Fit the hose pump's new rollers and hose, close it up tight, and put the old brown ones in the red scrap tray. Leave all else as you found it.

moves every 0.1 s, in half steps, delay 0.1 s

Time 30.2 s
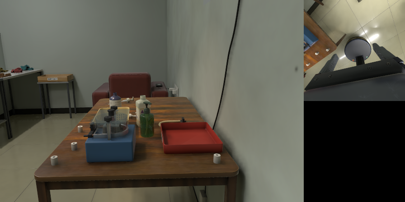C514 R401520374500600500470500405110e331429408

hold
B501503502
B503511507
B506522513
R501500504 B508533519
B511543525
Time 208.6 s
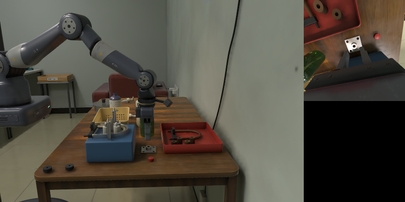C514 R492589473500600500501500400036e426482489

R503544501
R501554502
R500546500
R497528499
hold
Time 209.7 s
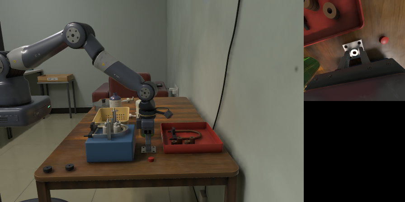C514 R493601473500600500501500400027e429490488

hold
hold
hold
R499486498
R497470499
R496436500
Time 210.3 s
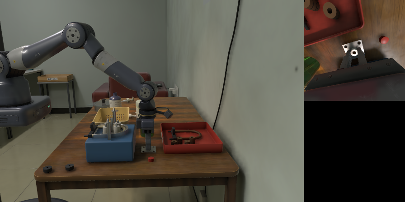C514 R493600473500600500501500400021e428489488

R488406500
R477382499
R460376498
R436384497
R413404497
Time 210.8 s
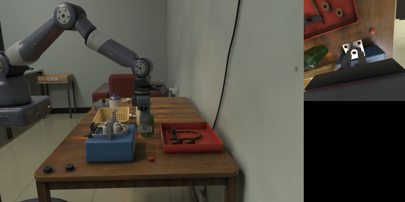C514 R488575473500600499501499400021e420470490

R391432495
R382464496
R400492497
R429510497
R464512497
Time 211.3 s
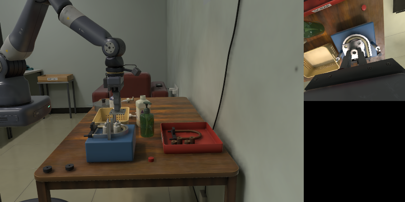C514 R462560472500600500501500400021e400447491

R488504500
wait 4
R499500498
hold
hold
hold
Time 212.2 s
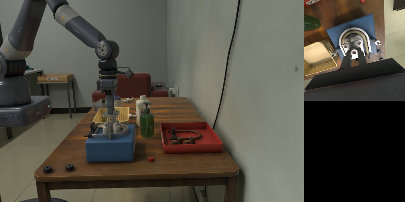C514 R458562472500600500501500400021e399446491

R499504498
R499510498
R499514498
R498514501
R498514501
R498514501
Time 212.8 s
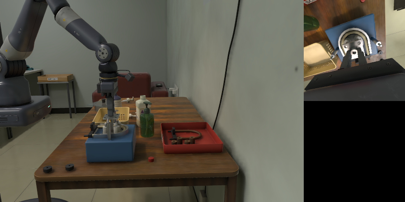C514 R458565472500600500501500400021e401448490

hold
R497502499
hold
hold
R500510500
R500520500
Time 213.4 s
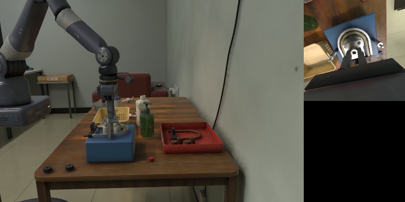C514 R458567472500600500501500400021e401449490

R500524500
R498520501
hold
R497502499
hold
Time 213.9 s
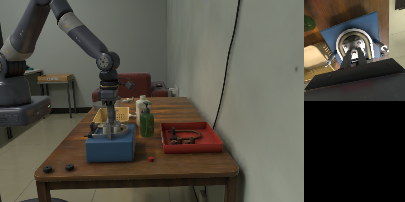C514 R458572472500600500501500400021e404451489

hold
hold
R500500500502500499515
hold
R498500501500500500500
hold
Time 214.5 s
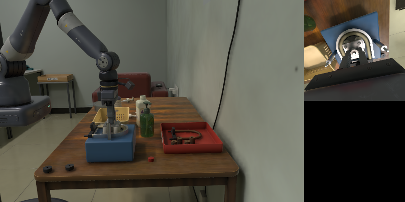C514 R458572472500600500501500400029e404451489

hold
hold
R499486498
R499460498
R509452495
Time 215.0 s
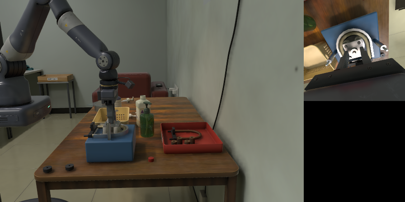C514 R458570472500600500501500400036e403451489

R526468485
R550498471
R576528456
R590548449
R596562446
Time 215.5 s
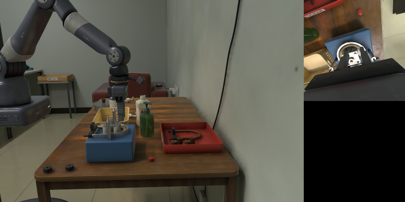C514 R471568464500600500501500400036e407455487

R592570448
R585574451
R569572459
R545562474
R523540487
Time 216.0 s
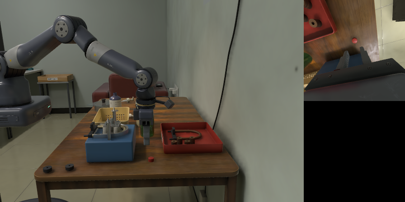C514 R493587452499600500501500400036e424485478

R507516496
hold
R498498501
hold
R501512502
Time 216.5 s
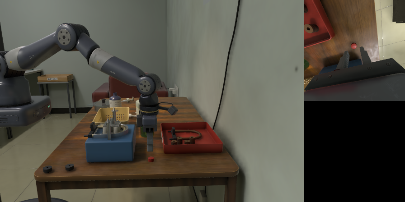C514 R495591451500600500501500400036e426492477

R501534502
R501548502
R501552502
R500538500
hold
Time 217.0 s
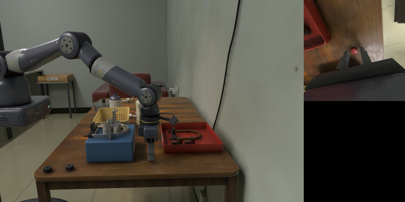C514 R496602451500600500501500400036e428500477

hold
R498498501
hold
hold
R498498501500500500464
hold
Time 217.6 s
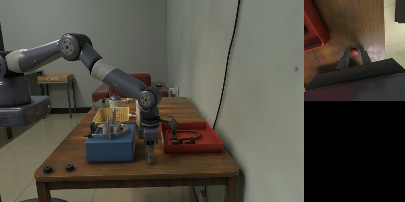C514 R495602451500600500501500400035e428500477

hold
hold
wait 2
R500496500
R500486500
R496470500
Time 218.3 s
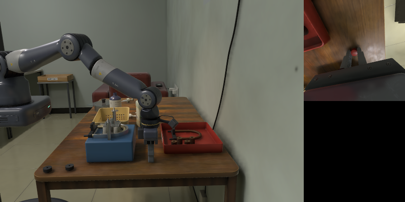C514 R496602451500600500501500400020e428500477

R487440505
R475412512
R453398527
R432402539
R416408546
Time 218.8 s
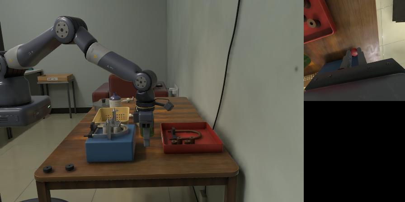C514 R490585454500600500501500400020e423482479

R407418551
R402432554
R402444554
R416466543
R438486533
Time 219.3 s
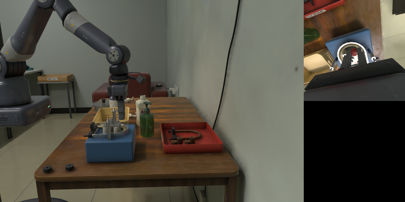C514 R466565467500600500501500400020e405452488

R468498516
hold
R497498499
hold
R498500501
R498506501
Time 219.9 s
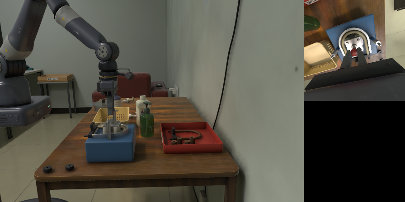C514 R458563472500600500501500400020e399447490

R498512501
R500512500
R500512500
R498512501
R497512499
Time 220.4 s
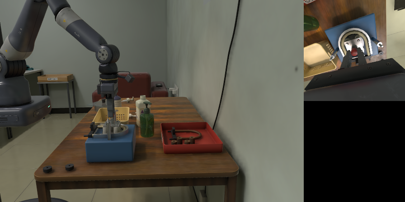C514 R458566472500600500501500400020e401448490

R497512499
R497512499
hold
R498502501
hold
hold
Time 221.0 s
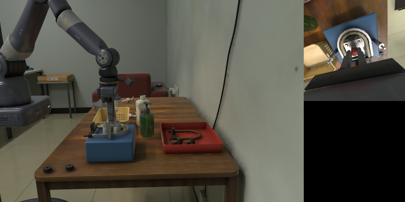C514 R458569472500600500501500400020e402449490

R498508501
R498514501
R498520501
R498526501
hold
hold
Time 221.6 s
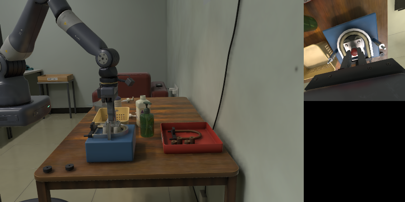C514 R458569472500600500501500400020e403450489

hold
R498516501
R498508501
R498502501
R498496501
hold
R498494501
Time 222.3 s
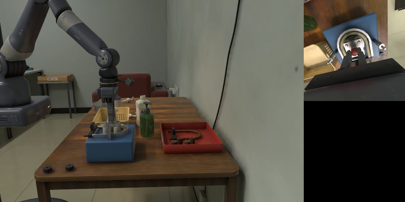C514 R458569472500600500501500400020e402450490

hold
hold
R498494501502500499522
hold
hold
hold
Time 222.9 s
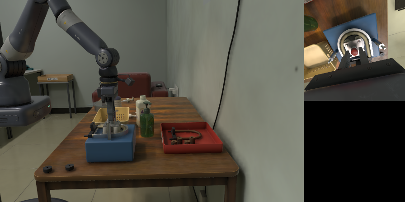C514 R458569472500600500501500400033e402449490

R497500499
hold
R497488499
R498468501
R496454514
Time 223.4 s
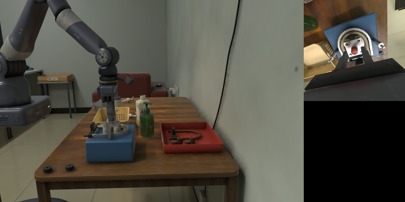C514 R458567472500600500501500400042e401449490

R490456535
R482462565
R475468597
R472474617
R470482621
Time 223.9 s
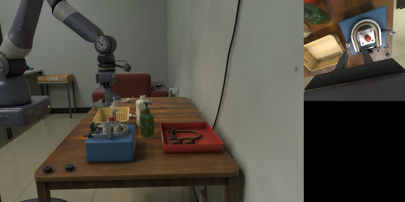C514 R454556488500600500501500400042e394441498

R467486624
R469490623
R471492623
R469494624
R469496624
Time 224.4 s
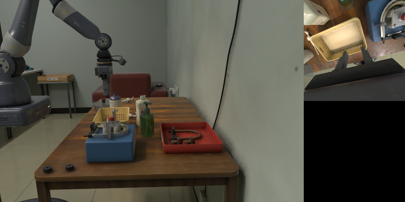C514 R445553522500600500501500400042e386436513

R468498626
R469500624
R471502623
R471506623
R471506623
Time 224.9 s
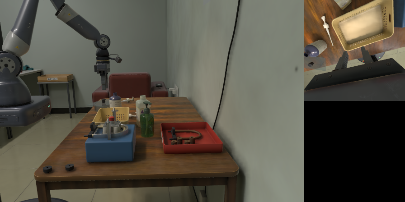C514 R437553555500600500501500400042e383436526

R470508625
R471510623
R469512624
R470514621
R470518621500498500500
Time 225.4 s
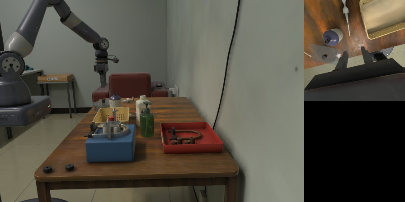C514 R429556589500600500501500400042e382442543

R471522623
R470528621
R471532615
R473542610
R475554602
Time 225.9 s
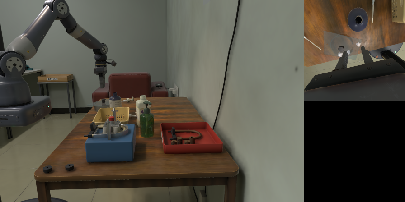C514 R421564621500600499502499400042e382454563

R481560580
R488558548
R497540518
R499518503
hold
